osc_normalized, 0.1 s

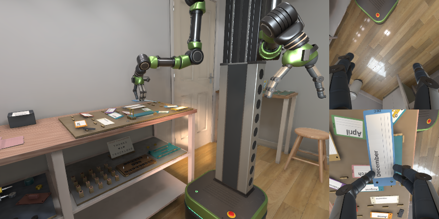R 417 -412 131, 0 -1 -100, -1 100 -1, 39, tips 0 -29 146, 12 27 147, -12 27 147. L 322 391 215, 0 0 -100, -58 82 0, 126, tips 0 75 145, 12 -74 147, -12 -74 147. Base. Camera 988 534 295, -62 -75 -22, -77 64 -3

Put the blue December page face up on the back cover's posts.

[0.083, 0.065, -0.054, 0.000, 0.000, 0.000, 0.62, 0.000, 0.000, 0.000, 0.000, 0.000, 0.000, 0.000, 0.000, 0.000, 0.000, 0.000, 0.000, 0.000, 0.000, 0.000, -1.00, 0.000, 0.000, 0.000, 0.000, 0.000, 0.000, 0.000, 0.000, 0.000, 0.000, 0.000, 0.000]
